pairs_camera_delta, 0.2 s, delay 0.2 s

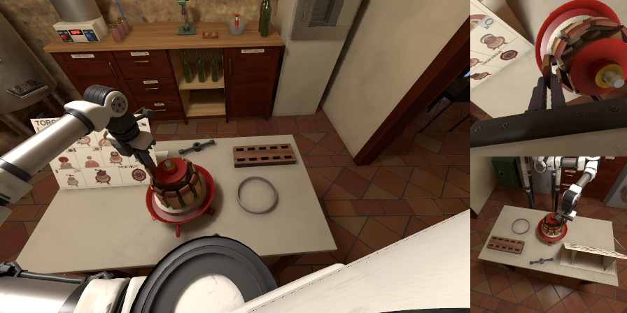R -291 14 587, 0 62 78, 97 19 -15, 9. Base. Camera 694, 0 -63 -77

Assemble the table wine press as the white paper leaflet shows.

position x=+11 y=+13 z=-2 rotation rx=-0.4 ry=+0.1 rz=-0.1 grip=-8
